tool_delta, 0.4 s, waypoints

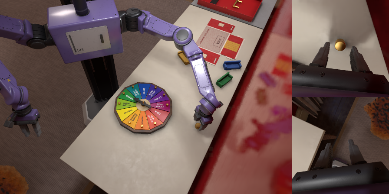R -513 875 368, 2 92 -39, -100 0 -5, 41. L 288 986 471, 0 100 0, 29 0 -96, 52. Base. Camera 1029, 0 84 54, 100 0 0

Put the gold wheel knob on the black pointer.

R500500500 L499500525500500500500 B500500500
